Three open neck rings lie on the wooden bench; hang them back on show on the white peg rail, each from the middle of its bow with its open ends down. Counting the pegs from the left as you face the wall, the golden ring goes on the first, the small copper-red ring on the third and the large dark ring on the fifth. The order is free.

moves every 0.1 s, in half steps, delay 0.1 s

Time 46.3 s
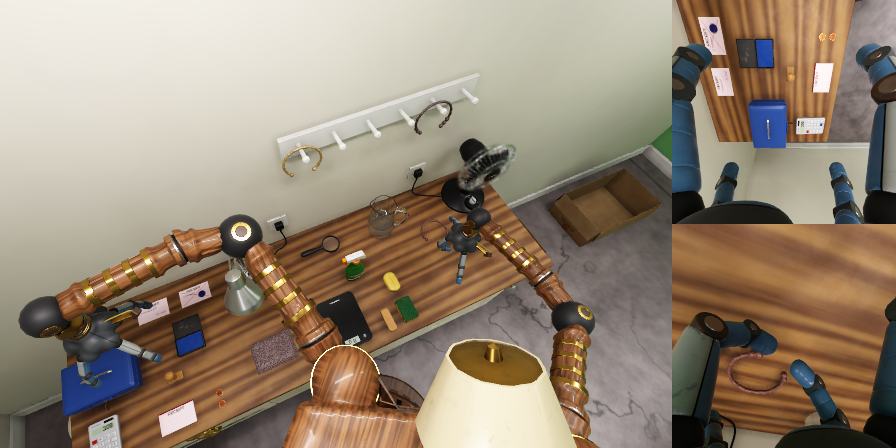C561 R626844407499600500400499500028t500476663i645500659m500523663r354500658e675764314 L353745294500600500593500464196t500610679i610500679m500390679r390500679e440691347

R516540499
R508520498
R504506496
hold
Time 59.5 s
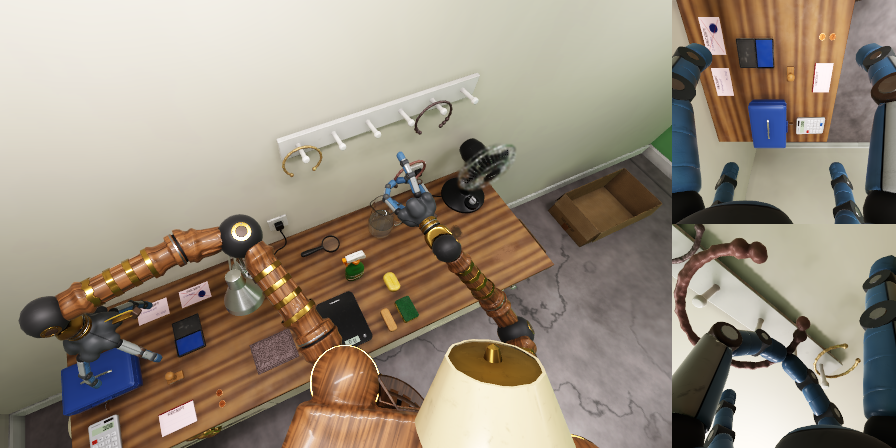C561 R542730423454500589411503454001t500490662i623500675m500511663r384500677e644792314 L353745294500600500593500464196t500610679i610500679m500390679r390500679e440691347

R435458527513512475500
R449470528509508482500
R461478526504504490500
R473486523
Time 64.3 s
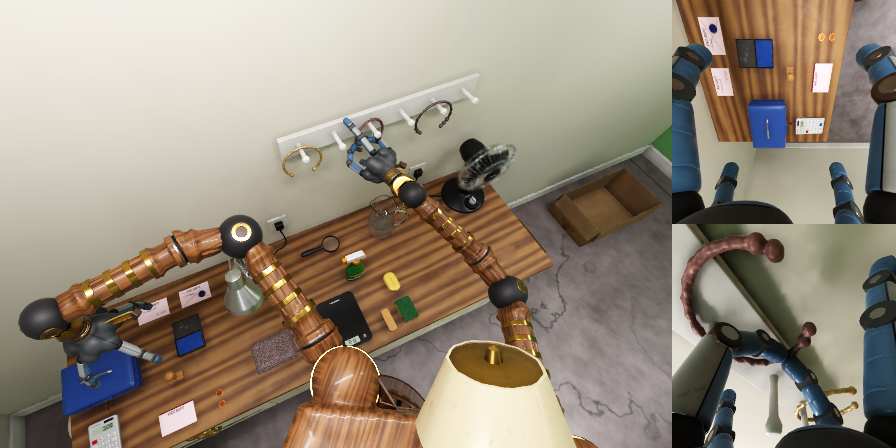C561 R514728456440507580424527440000t500491662i623500675m499511662r384500677e629757332 L353745294500600500593500464196t500610679i610500679m500390679r390500679e440691347

hold
hold
hold
hold
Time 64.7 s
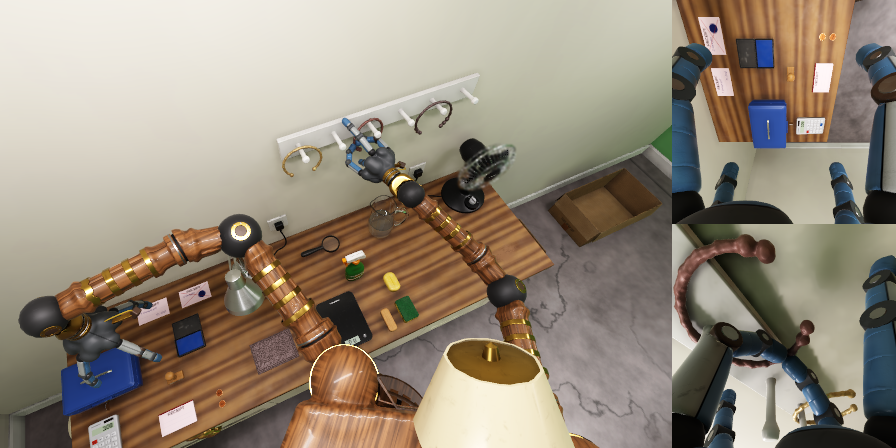C561 R514728456440507580424527440000t500491662i623500675m500511662r384500677e629757332 L353745294500600500593500464196t500610679i610500679m500390679r390500679e440691347

R502496494
R502496494
R502496494
hold
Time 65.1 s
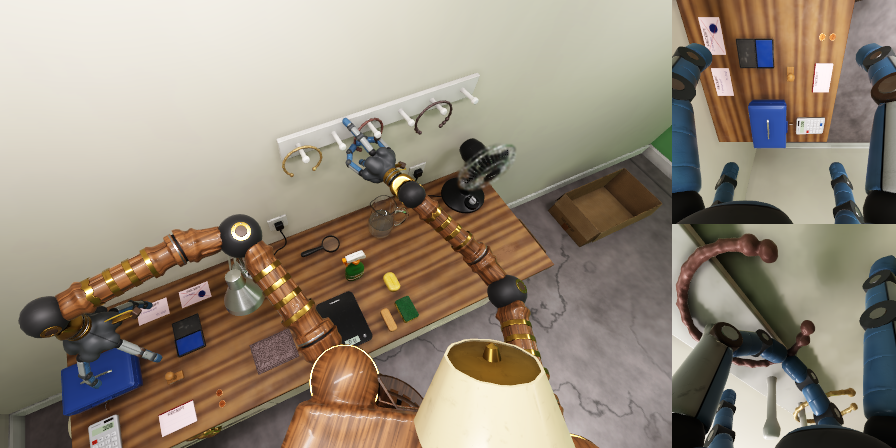C561 R514728456440507580424527440000t500491662i623500675m500511662r384500677e629757332 L353745294500600500593500464196t500610679i610500679m500390679r390500679e440691347

hold
Rt500504497i503500498m501495497
Rt500500499i501500500m500499500
Rt500499500m500501500
Rt500498500m500502500
Rt500498500m500503500
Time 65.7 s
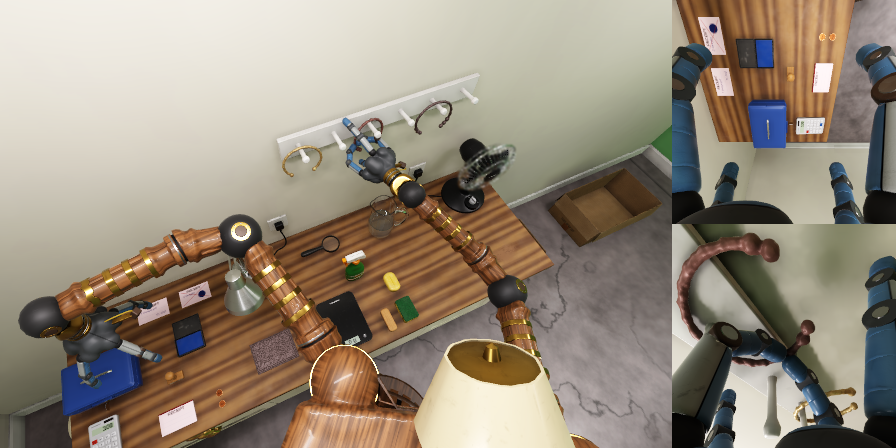C561 R514728456440507580424527440003t500490662i623500675m500512663r384500677e629757332 L353745294500600500593500464196t500610679i610500679m500390679r390500679e440691347

Rt500496500i501500499m500503500r498500499
Rt500491500i512500492m500508500r484500491
Ri513500491r483500491
Ri513500491r483500490
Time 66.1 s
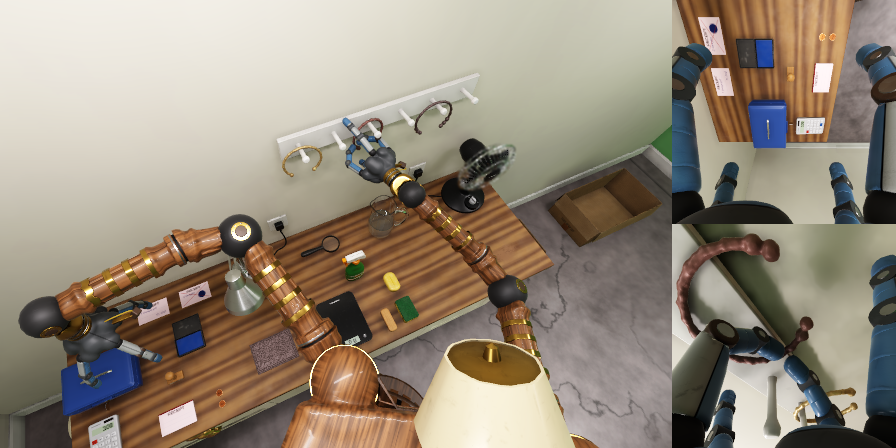C561 R514728456440507580424527440014t500483662i628500671m500517662r376500673e629757332 L353745294500600500593500464196t500610679i610500679m500390679r390500679e440691347

Ri511500491r484500489
R504498490i511500491r488500491
R509498478r490500492
R518498463
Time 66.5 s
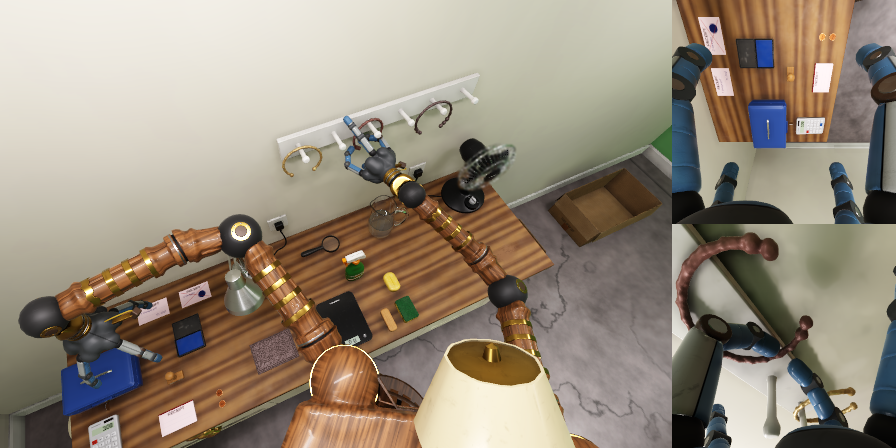C561 R515728455440507580424527440021t500480662i643500660m500521663r357500661e631758331 L353745294500600500593500464196t500610679i610500679m500390679r390500679e440691347

R524496445
R529496429t500496500i501500499m500503500
R536498417
R538500410
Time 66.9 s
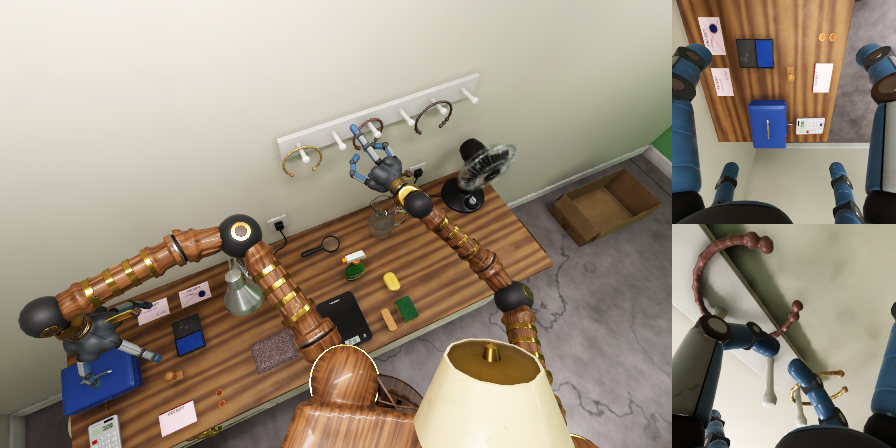C561 R520728442440507580424527441024t500478662i645500658m500522663r354500658e641767327 L353745294500600500593500464196t500610679i610500679m500390679r390500679e440691347

R538498408
R538498408
R538500408
R534500415
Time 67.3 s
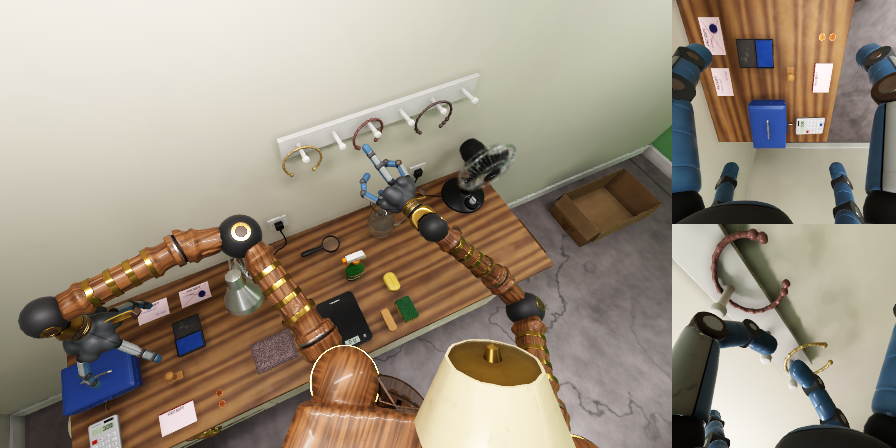C561 R529728422440507580424527441028t500476662i646500658m500523663r354500658e652776320 L353745294500600500593500464196t500610679i610500679m500390679r390500679e440691347

R527498431
R518498453
R509498478
hold
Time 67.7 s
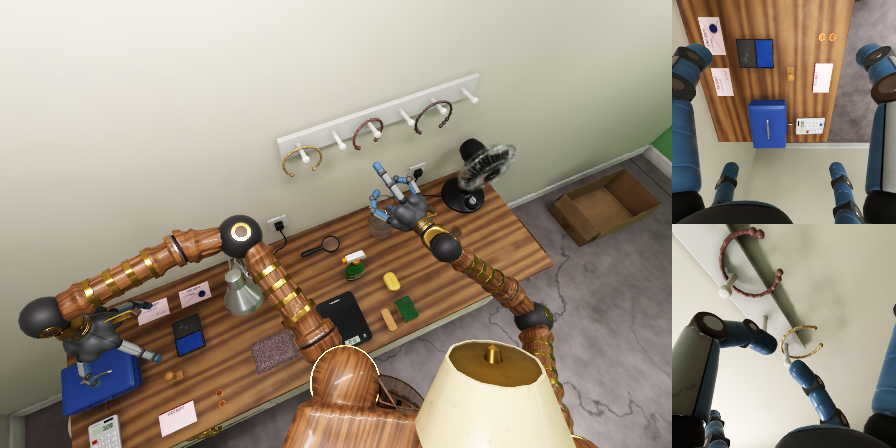C561 R535728410440507580424527441028t500476662i646500658m500523663r354500658e656780317 L353745294500600500593500464196t500610679i610500679m500390679r390500679e440691347

R500500498500500500500
hold
hold
hold
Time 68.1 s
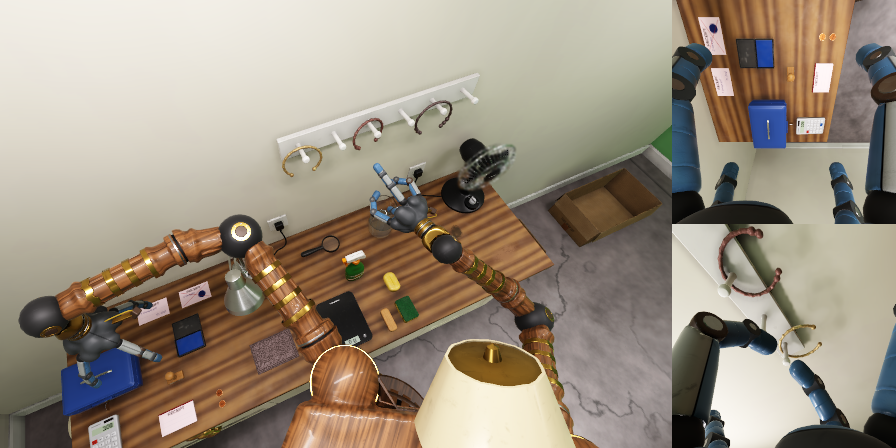C561 R534728410440507580424527441028t500476662i646500658m500523663r354500658e656780317 L353745294500600500593500464196t500610679i610500679m500390679r390500679e440691347

hold
R502498498
hold
hold
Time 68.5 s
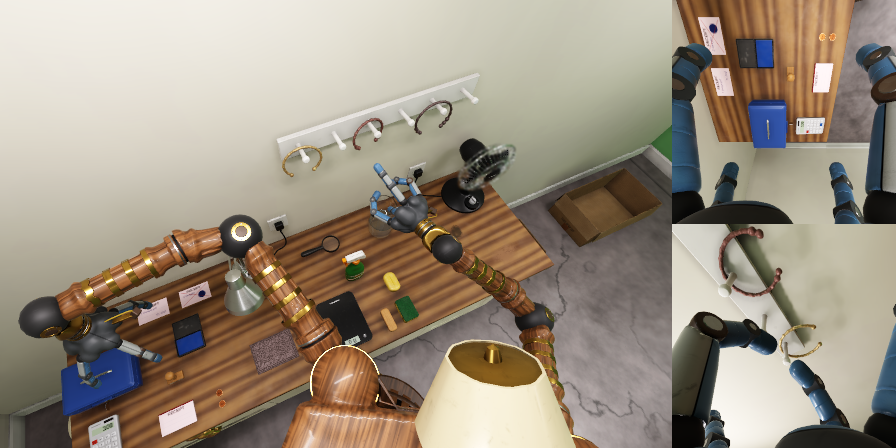C561 R535728410440507580424527441028t500476662i646500658m500523663r354500658e656780317 L353745294500600500593500464196t500610679i610500679m500390679r390500679e440691347

R500498496
hold
hold
hold
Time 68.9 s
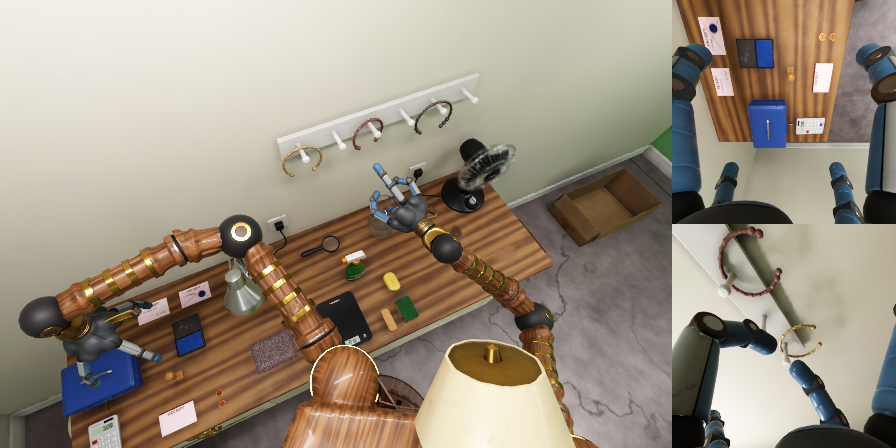C561 R534728410440507580424527441028t500476662i646500658m500523663r354500658e656780317 L353745294500600500593500464196t500610679i610500679m500390679r390500679e440691347

hold
hold
hold
hold
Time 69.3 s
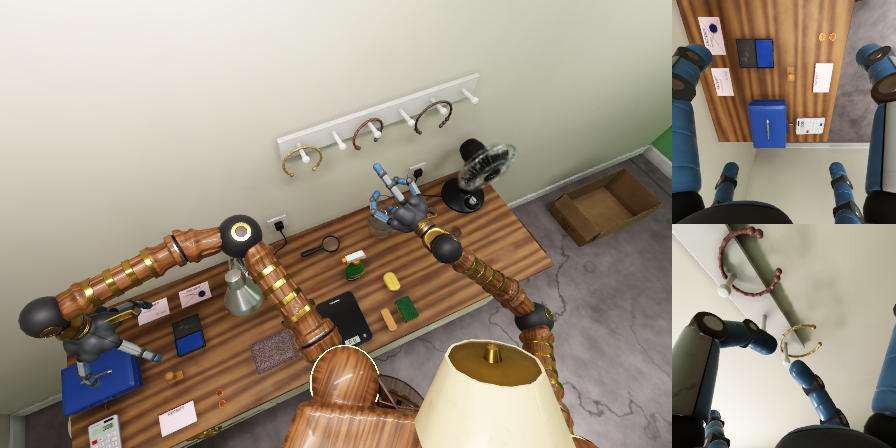C561 R534728410440507580424527441028t500476662i646500658m500523663r354500658e656780317 L353745294500600500593500464196t500610679i610500679m500390679r390500679e440691347

done
